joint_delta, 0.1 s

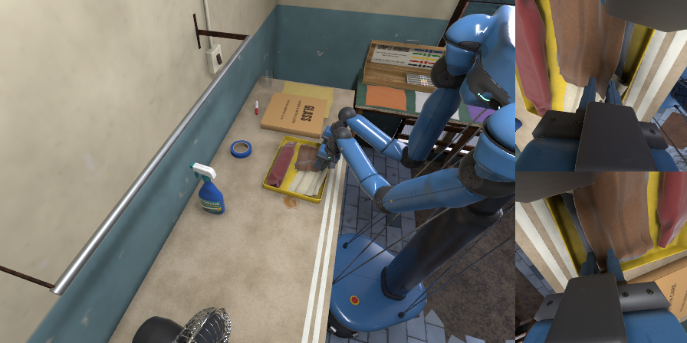R joints 26 -10 117 10 -94 -109, 400 -328 885, 28 6 -96, 96 -10 27, 23. L joints -56 21 80 -10 -88 -39, 409 -204 890, 27 -8 -96, -96 7 -27, 22. Torso joints 742. Base. Camera 459 716 1845, 18 -64 -75, -97 -26 -1

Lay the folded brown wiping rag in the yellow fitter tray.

R502500517499479502500 L499501514504482499503 B500500500
